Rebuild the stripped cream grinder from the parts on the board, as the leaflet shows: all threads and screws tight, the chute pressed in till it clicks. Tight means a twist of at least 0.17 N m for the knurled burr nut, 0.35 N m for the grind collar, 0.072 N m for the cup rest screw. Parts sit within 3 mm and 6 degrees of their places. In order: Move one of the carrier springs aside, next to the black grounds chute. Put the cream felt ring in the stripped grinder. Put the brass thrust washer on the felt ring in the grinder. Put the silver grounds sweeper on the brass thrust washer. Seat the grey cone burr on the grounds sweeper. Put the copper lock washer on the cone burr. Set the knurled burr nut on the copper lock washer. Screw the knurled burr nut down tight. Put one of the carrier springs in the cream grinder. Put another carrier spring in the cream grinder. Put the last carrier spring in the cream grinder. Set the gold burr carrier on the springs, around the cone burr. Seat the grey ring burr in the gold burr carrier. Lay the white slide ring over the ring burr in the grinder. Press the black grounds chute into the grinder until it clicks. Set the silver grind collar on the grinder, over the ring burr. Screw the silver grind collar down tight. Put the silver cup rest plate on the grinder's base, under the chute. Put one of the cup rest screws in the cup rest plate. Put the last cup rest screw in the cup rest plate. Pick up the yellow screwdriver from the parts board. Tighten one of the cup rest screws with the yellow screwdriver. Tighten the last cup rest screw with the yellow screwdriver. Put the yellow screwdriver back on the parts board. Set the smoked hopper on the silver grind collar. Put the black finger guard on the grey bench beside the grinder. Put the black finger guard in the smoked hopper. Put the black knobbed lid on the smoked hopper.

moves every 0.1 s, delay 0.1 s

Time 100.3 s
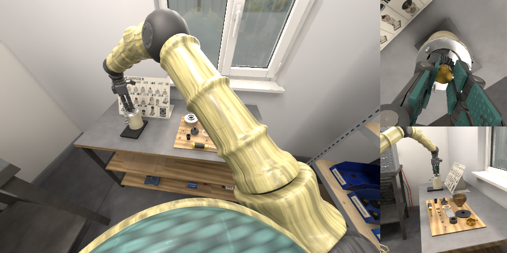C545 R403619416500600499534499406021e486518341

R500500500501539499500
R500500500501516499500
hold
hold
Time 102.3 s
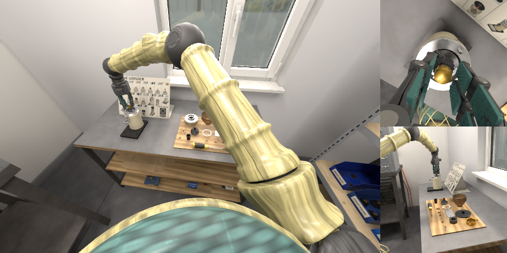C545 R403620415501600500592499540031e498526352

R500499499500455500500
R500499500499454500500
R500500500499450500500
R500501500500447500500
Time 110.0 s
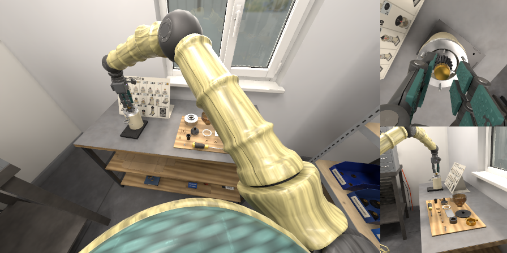C545 R405613414501600500517500401032e498514345

R541508482500486500503e541476504
R546517481499484500500e542479505
R546519479499484500500e540482504
R545519479500485499500e539486504
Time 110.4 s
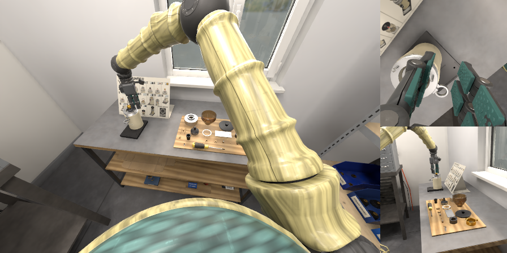C545 R420615408500600500535500406036e511506346

R545520479500485499503
R545520480499484500500
R546520480499484500500
R546519480500485500500e537494502
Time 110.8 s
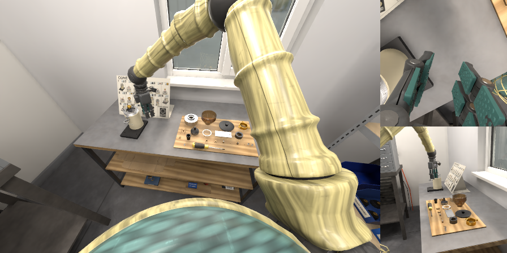C545 R440624398500600500556500417039e528501348

R545520479500485499503e537496503
R545520479500485499500e535498503
R545520480500485500500
R545520479499484500500
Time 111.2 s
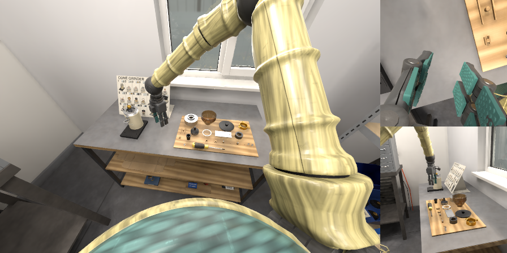C545 R460633389500600501574501432042e544498348

R545519479499484499504e534501501
R545521480500484499500e532502501
R542522480500485500500e529503501
R537523483500490500500e521504501
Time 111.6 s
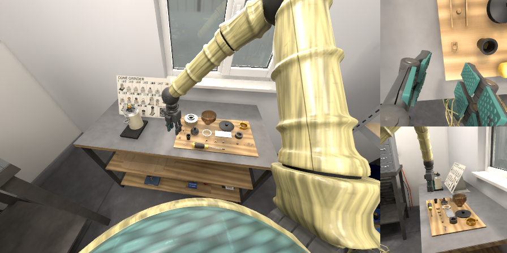C545 R480642380500600501588501452046e559498348

R530521486499495499500
R520516490
R512511495
R506505497
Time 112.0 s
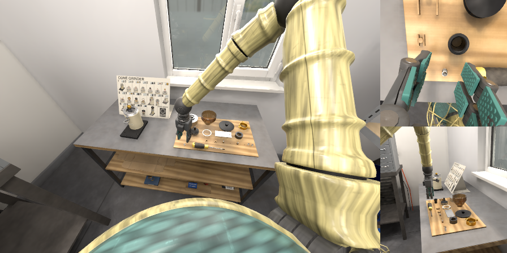C545 R493651374500600500592500461046e565499349

hold
hold
R499500501
hold
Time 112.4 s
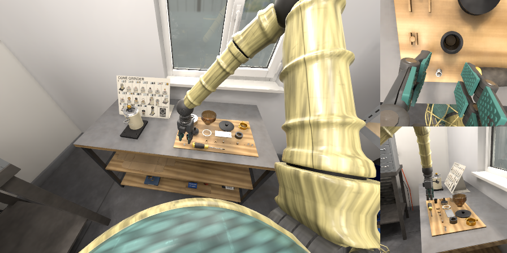C545 R495652373500600500592500461046e565500349

R499500500
hold
R499499500
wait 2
R500501499500500500489
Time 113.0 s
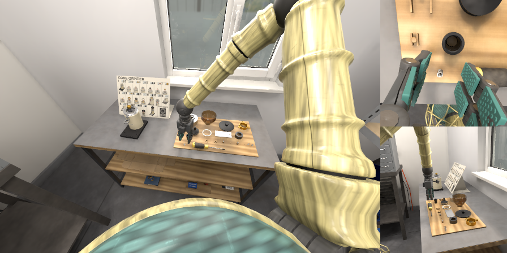C545 R494652374500600500592500461046e565500349

R499504499
R499509499500500500480
R498513500e493506505
R498514499e492508506
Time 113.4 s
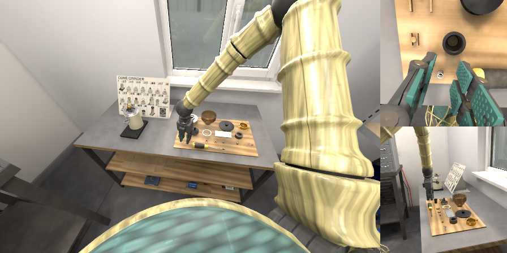C545 R494654373500600500592500461024e563500350

R499513499e492508506
R500511500e493505504
R500508500e495503503
R500504500e497502502
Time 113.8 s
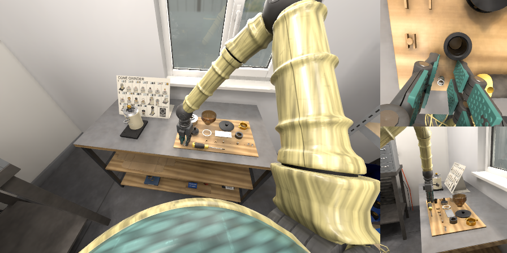C545 R494659373500600499592500461024e560503352

R500501500e499500501
hold
hold
R500500499501500500485
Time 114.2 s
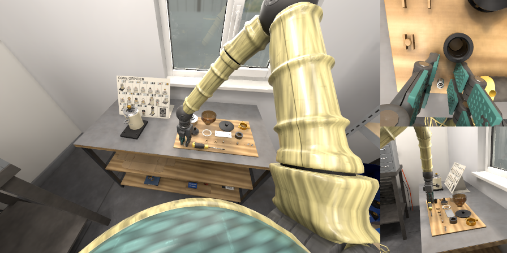C545 R494661373500600500592500461024e559504353

hold
R500500500500500500500
R500500500
hold
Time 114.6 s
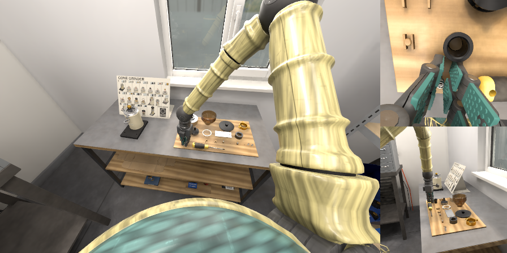C545 R494661373500600500592500461011e559504353

R499496499
R499492499
R500487500e510494495
R500485500e513495495
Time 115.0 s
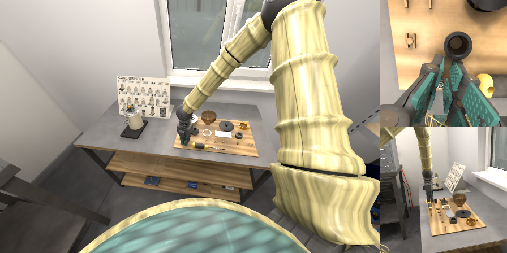C545 R494659373500600500592500461011e560503352

R500486500e510495495
R500490500
R499495500
hold
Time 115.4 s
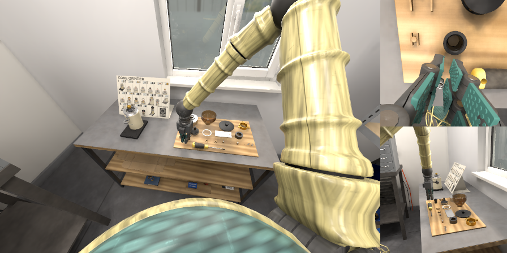C545 R494653373500600500592500461011e564500350

R500500500
hold
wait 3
R500499499
hold
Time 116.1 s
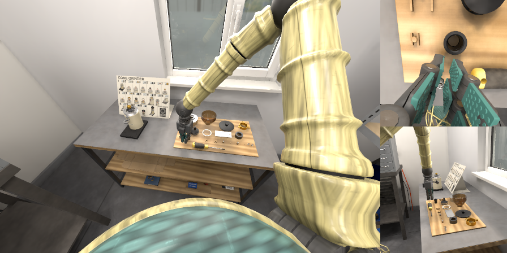C545 R494653373500600500592500461011e564500350

hold
R500500500
hold
R499497500
R496492501
R488484504500499500500
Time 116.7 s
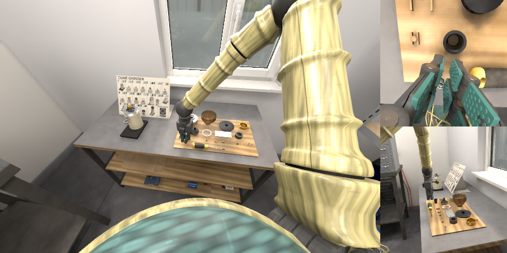C545 R493652373500600500592500461011e564499349

R479476508500497500500
R470472511500492500500e499500500
R463472514500484500500e497507505
R458475516500479500500e491511509
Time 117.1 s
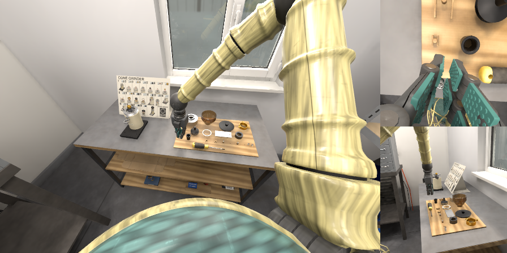C545 R485643377500600500594500467011e564498348

R455477517500478500500e486512511
R454478517500478500500e482513511
R455478517500478500500e480513510
R455479516500479500500e478514509
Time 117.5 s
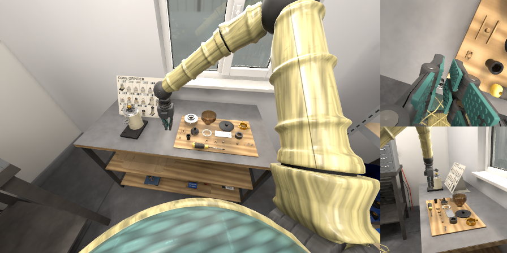C545 R466633384500600500600500498011e558503352

R455478517501479501500e476514509
R455479517501478501500e475514508
R455478517500478500500e472515508
R455479517500478500500e469516507
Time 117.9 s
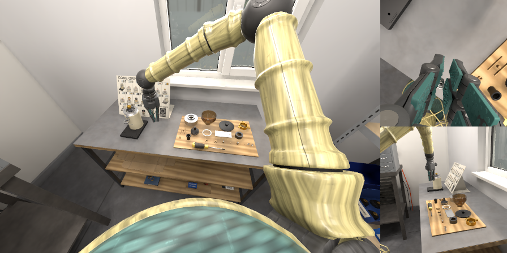C545 R447623391500600500595500531011e548509356

R454480517501477500500e467515505
R454482517501477500500e465517504
R453483517501476500500e463519503
R453486518500477501500e460521502
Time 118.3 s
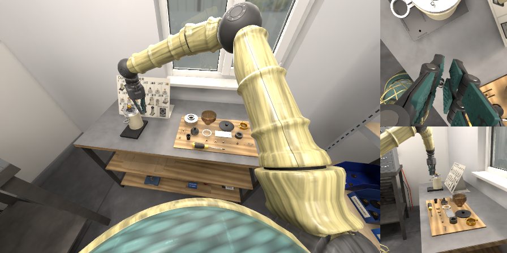C545 R427614399501600499579500561011e533517359

R452489518501480501500e456523500
R451493518501481500500e452526497
R451497518501480500500e448530495
R456504517501481500500
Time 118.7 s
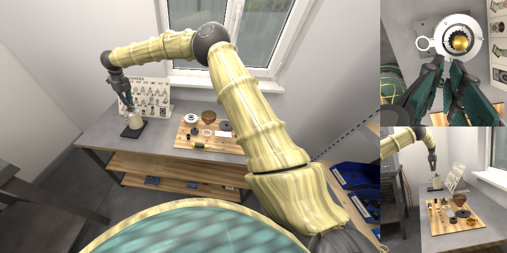C545 R406609407501600499556501583011e514527359

R465514513501485500500
R477518508502491501500
R489517504502496501500
R498511502
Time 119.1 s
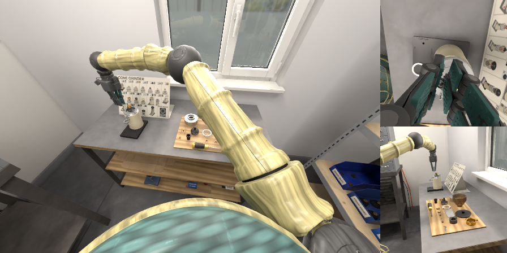C545 R391614413501600499535501593011e496540357

hold
hold
hold
R499503501
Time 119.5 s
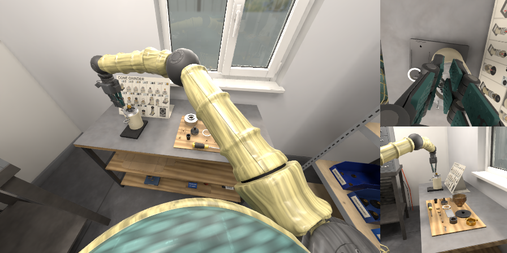C545 R390616413501600500535500594011e495541357

R499506501
R499507500
R500507500
R500508500
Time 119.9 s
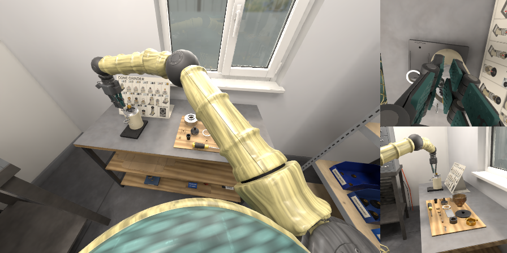C545 R390619414500600500535500594011e494543357

R500510500
R500510500
R500508500e502507503
R500504500
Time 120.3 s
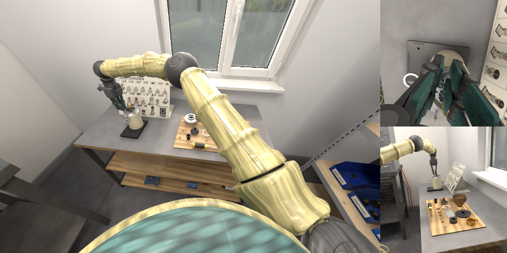C545 R390623414501600500535500594011e495545358

R500502500
hold
hold
R500500500500500500508
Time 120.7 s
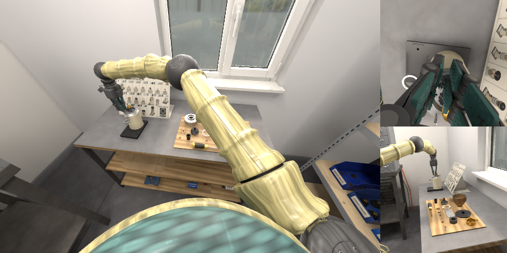C545 R390624414501600500535500594011e495546358

hold
hold
hold
R500498499
R500493499
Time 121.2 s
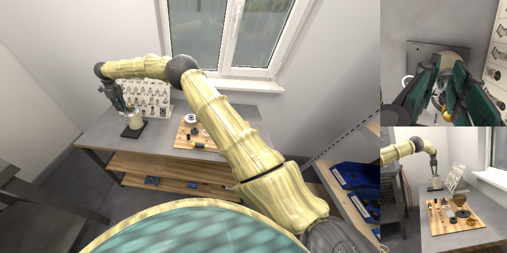C545 R390624414500600500535500594019e495546358

R501485500
R503473499
R509464498
R526471495500502500500e531474506
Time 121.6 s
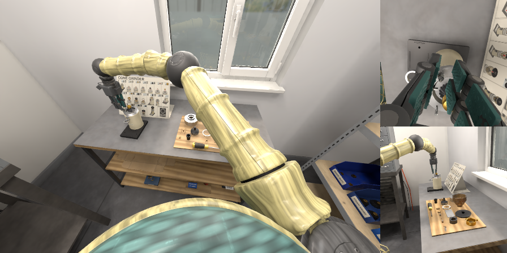C545 R390618413501600500535500594019e495542357

R542485492499504500503
R551499491499504501500
R553506490499504500504e557479510
R553509488499503500500e555484509
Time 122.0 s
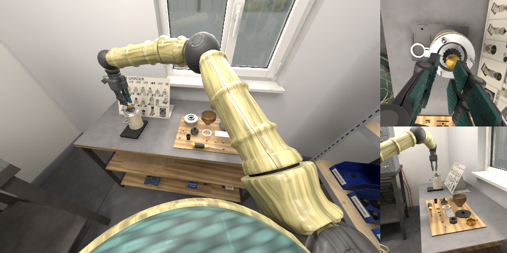C545 R406610411500600500539500592022e513530360

R553510489499503500500e553486506
R553509490499504500500e551488503
R554509489499504499503e550489501
R554509489499504499500e549490500
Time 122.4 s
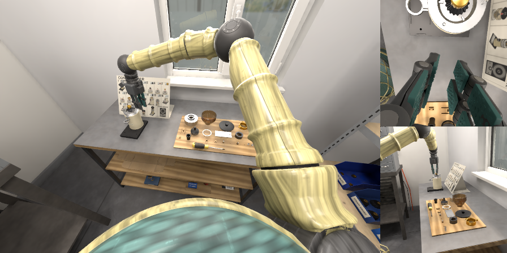C545 R429614406499600500544500590024e537523363

R553510489499504500500e549492498
R553510490499504500500e548494496
R553510490499503499503e547495495
R553509490500503499500e547495493
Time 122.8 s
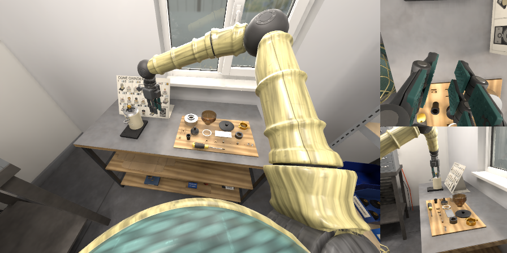C545 R455618401499600500550500587029e564518361

R552509489500504499500e547497492
R553509489499504499500e547498490
R552509490499504500503e546499488
R553510490500504500500e547501486
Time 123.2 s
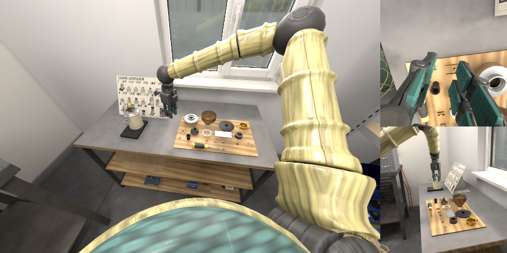C545 R475622397500600500554500584030e579517358

R553509489500503499500e546502485
R553509490499503499500e546504484
R552509490499504499504e546505482
R552509490500504499500e545507481
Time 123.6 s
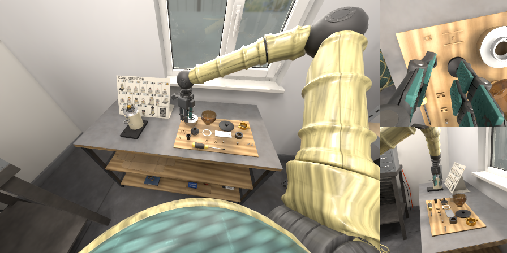C545 R498626392499600500558500581033e600518351

R552509490500504499500e546509479
R552509490499504500500e546512477
R552509490500504500503e546512474
R552509490500503499500e545514472
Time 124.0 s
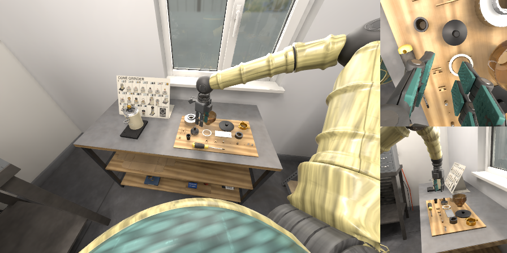C545 R521630387499600500563501578037e621522341

R553508490500503499500e544517470
R553509490500504499500e544520468
R552509489499504499503e543523467
R552509490499504499500e542528465
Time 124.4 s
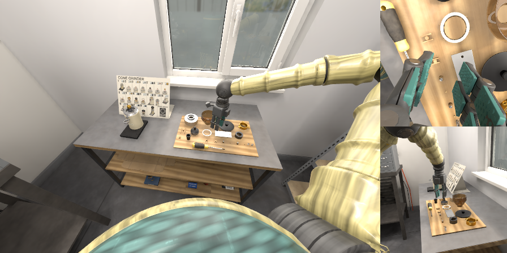C545 R544634383499600501567500574040e641530327

R553509490500504499500e542532461
R553509490500504499500e540536459
R553510490500504499503e538543457
R551514491500504498500e535552458
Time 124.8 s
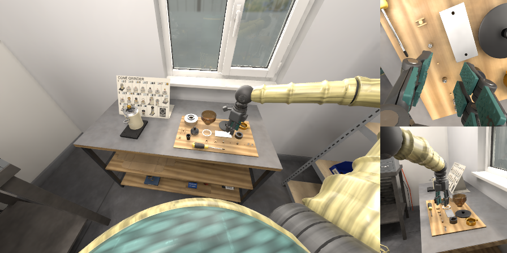C545 R566638378499600500571501570043e660545310

R547519491500503498500
R539524492
R530527494
R520522497
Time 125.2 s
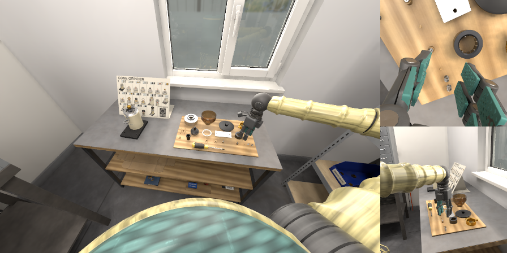C545 R588648374499600500574501567046e674574290

R511515499
R505506500500501499500
R501501500
hold
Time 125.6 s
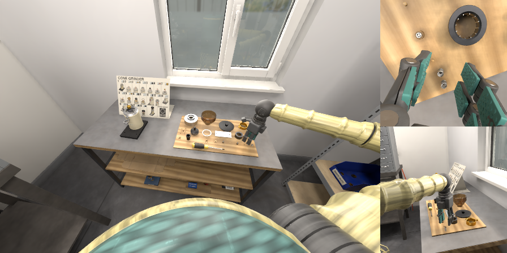C545 R592654373499600500574500567046e675578287

hold
R499501500500498500496
R498502499500496500484
R497504499500492500500
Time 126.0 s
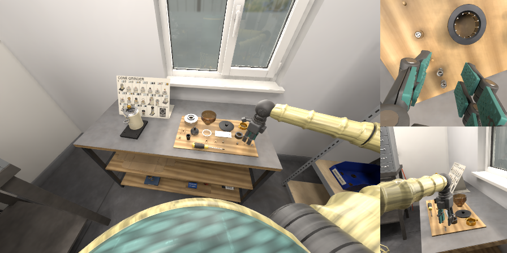C545 R592654373500600500574500568045e675578287

R497506499500490500493
R497507499500491500500
R498508499500492500500
R498509500
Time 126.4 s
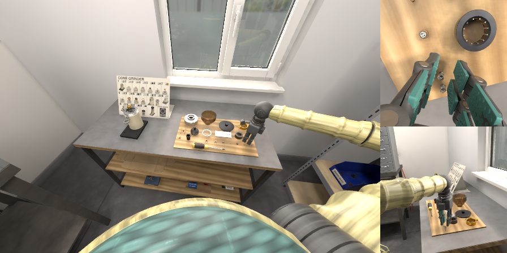C545 R591657373500600500564500577024e674575289

R499510500
R499508500
R500505499
hold
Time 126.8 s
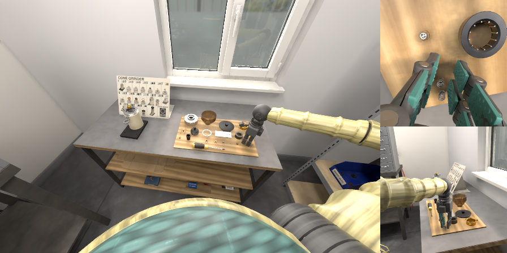C545 R591660373500600500562500579024e674574290

hold
R499501499500500499485
hold
hold
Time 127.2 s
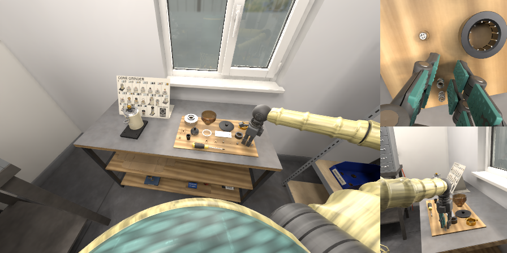C545 R591661373500600500562500579024e674574291

hold
R501500500
R500497500
R500493500
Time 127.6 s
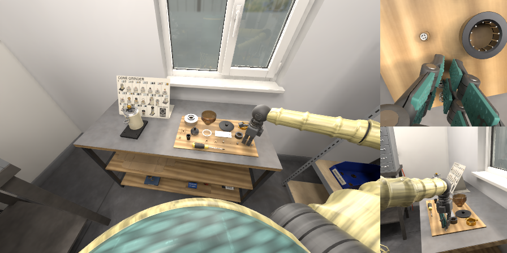C545 R591660373500600500562500579011e674574291

R500488500
R500484499
R499485499
R499490500
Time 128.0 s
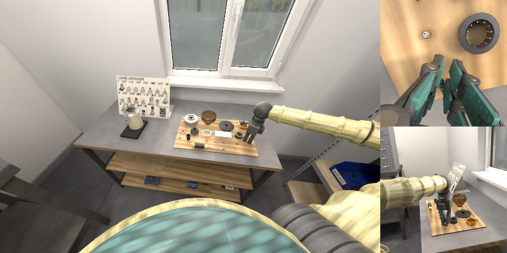C545 R591655373500600500562500579011e675576289

R499495500
hold
hold
hold
R498493501
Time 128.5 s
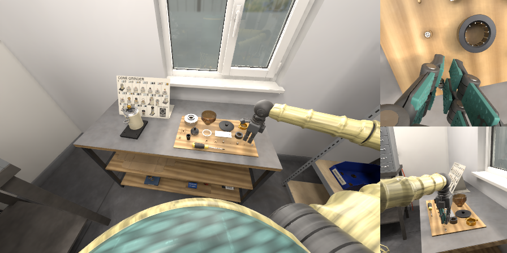C545 R591653373500600500562500579011e675576289

R497485501
R493472501
R488462502
R478458506500501500500
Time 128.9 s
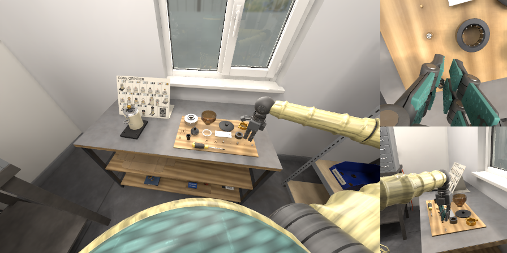C545 R589647373500600500562500579011e674574289

R468462509500503500500
R460472511499506500500
R455482512499508500500
R451489514500509501500e464450540
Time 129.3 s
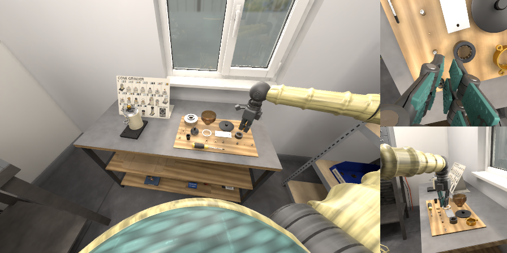C545 R575631378501600500567500575011e663546305

R448492515500509501500e460457541
R448493515500509501500e456462541
R447492515500509501500e456468538
R447491515501509501500e455472535
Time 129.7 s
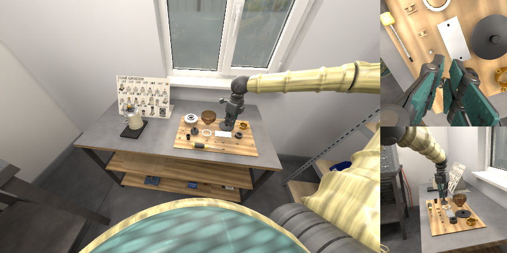C545 R553627384501600499576500565011e644528322

R447492515501509501500e454476533
R448493515500509501500e454480531
R447493516500509501500e453482529
R447492516500509501500e453484526
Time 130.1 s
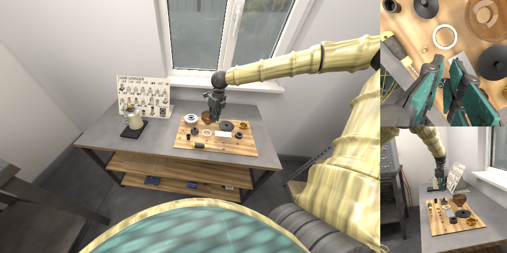C545 R533624390501600500583499555011e629520334

R448492515500509501500e453487524
R448493515501509501500e453489522
R448493515501509501500e452491520
R447492515500509501500e452493519
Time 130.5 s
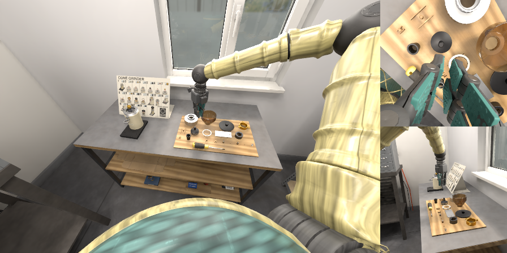C545 R511621397501600500590499544011e607514345

R447492516500509501500e451495517
R448493516501509501500e451496515
R449493515501509500500e452498513
R448492515500509500500e451499512
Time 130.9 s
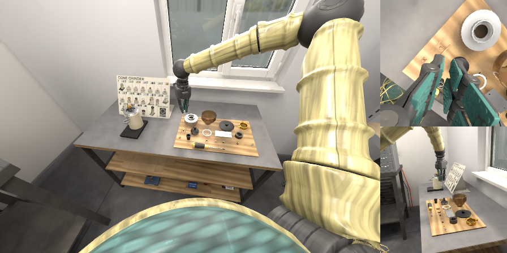C545 R486617404501600500596499530011e580511354

R447492515500509501500e451501511
R448492515501509501500e452503509
R449493515501509501500e451505507
R449493516501509501500e451506506
